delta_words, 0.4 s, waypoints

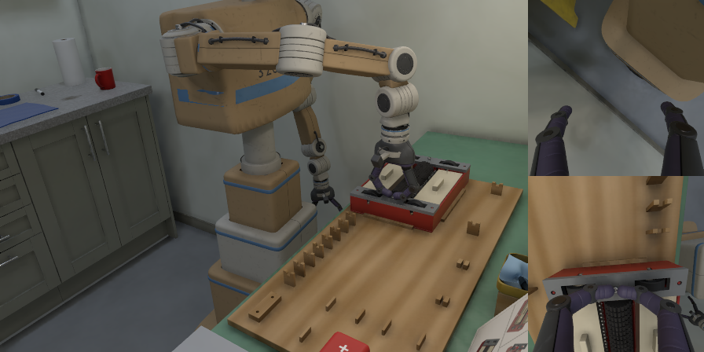R 250 521 910, 0 100 0, -71 0 70, 3, tips 0 -10 130, 0 9 131. L 158 946 1528, 7 100 -5, -99 6 -12, 126, tips 0 75 146, 0 -74 147. Base. Camera 1409, -4 43 90, 100 9 0

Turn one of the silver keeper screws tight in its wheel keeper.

R right 1 down 1 away 1 cw 51 close 3t500510494i500483489 L right 0t500500500i500500500 B500500500
